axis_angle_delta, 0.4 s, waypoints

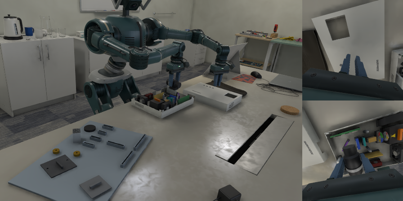R 362 72 124, -1 1 -100, -6 -100 0, 47. L 509 332 104, 1 1 -100, -44 -90 -1, 16. Base. Camera 1093 -1048 578, -57 72 -40, 76 64 7

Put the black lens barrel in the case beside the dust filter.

right position: -1.2 0.9 0.1; rotation: 0.01 0.04 1.00 1.6; gripper: 4.3
left position: 0.0 0.0 0.0
base: 0.0 0.0 0.0
